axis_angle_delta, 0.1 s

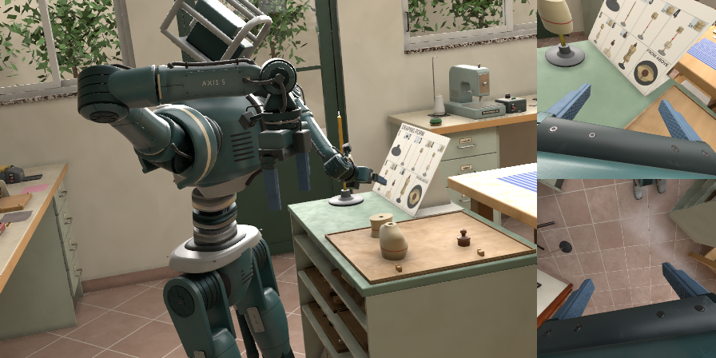R 391 -344 417, 0 0 -100, 0 100 0, 110. L 170 639 166, 14 87 -46, 99 -15 3, 110. Base. Camera 903 -1312 714, -48 84 -24, 88 47 -11

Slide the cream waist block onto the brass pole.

right position: 0.0 0.0 0.0
left position: 2.1 -5.3 -1.7; rotation: 0.29 0.01 -0.96 11.5
base: 0.0 0.0 0.0
